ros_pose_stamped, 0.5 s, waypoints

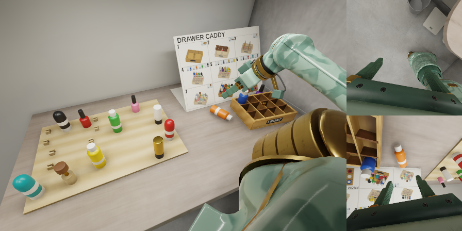R 303 -578 963, 57 -6 -82, 10 99 0, 61. L 362 317 997, 0 1 -100, -18 -98 -1, 110. Base. Head -52 42. Camera 158 -66 1286, 46 -58 -67, -78 -62 0
right_pose: {position: {x: 0.3026, y: -0.5776, z: 0.9627}, orientation: {x: 0.048, y: 0.953, z: -0.015, w: 0.297}}
right_gripper: {position: 0.0611}
left_pose: {position: {x: 0.3625, y: 0.3174, z: 0.9969}, orientation: {x: -0.996, y: 0.090, z: -0.001, w: 0.004}}
left_gripper: {position: 0.1100}
base: {forward: 0.0000, left: 0.0000, turn_left: 0.000}
head: {pan: -0.899, tilt: 0.733}

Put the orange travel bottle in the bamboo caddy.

right_pose: {position: {x: 0.3025, y: -0.5774, z: 0.9332}, orientation: {x: 0.049, y: 0.954, z: -0.015, w: 0.296}}
left_pose: {position: {x: 0.3624, y: 0.3175, z: 0.9968}, orientation: {x: -0.996, y: 0.090, z: -0.001, w: 0.004}}
